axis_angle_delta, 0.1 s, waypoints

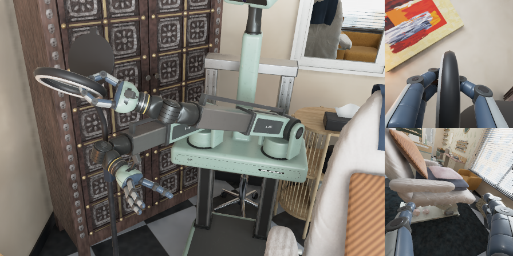R 667 -205 1092, 42 86 -29, 89 -33 32, 126, tips 0 -75 146, 12 74 147, -12 74 147. L 635 -408 1423, 33 -87 37, -64 8 77, 0, tips 0 8 144, 12 -9 147, -12 -6 146. Camera 1454 57 1772, -87 -17 -47, -21 98 3

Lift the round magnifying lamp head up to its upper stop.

right position: -0.1 0.1 0.0; rotation: -0.80 -0.60 0.00 0.1
left position: -2.3 0.3 2.2; rotation: -0.15 -0.99 0.01 14.8; gripper: 0.0; thumb: 0.0 -2.5 -1.6; index: 0.0 2.2 -1.1; middle: 0.0 2.0 -1.0
